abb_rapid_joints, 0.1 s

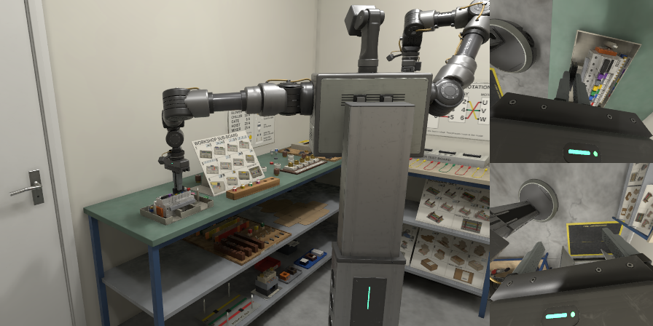R joints -29 147 60 115 -77 48 100, 417 -259 531, 0 0 -100, 90 -44 0, 110. L joints 91 107 -110 95 -72 -2 39, 196 704 150, 0 0 -100, 62 78 0, 9. Torso joints 897. Base. Camera -1250 312 635, 96 8 -25, 7 -100 -1
T_ROB_R: MoveAbsJ [-29.2,146.7,60.5,115.3,-77.1,47.6,100.0], vmax, fine, tool0;
T_ROB_R: g_MoveTo 110.0;
T_ROB_L: MoveAbsJ [91.2,107.0,-109.6,94.6,-71.6,-1.6,38.8], vmax, fine, tool0;
T_ROB_L: g_MoveTo 8.6;
Set_torso [897.1];
Set_base [0.0,0.0,0.0];

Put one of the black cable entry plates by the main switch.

T_ROB_R: MoveAbsJ [-29.1,146.8,60.4,115.1,-77.2,47.7,99.8], vmax, fine, tool0;
T_ROB_L: MoveAbsJ [87.8,107.3,-107.8,94.1,-70.2,-1.0,39.9], vmax, fine, tool0;
T_ROB_L: g_MoveTo 0.0;
Set_base [-0.1,0.0,0.0];
